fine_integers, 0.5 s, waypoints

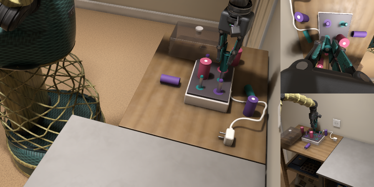R 807 -237 154, -1 1 -100, -93 36 1, 21. Camera 685 -1052 700, -13 72 -68, 98 20 2
80713,-23708,15357,17733,-25920,-122,2107

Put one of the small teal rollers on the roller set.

80664,-23642,11564,17820,-25846,-75,1578
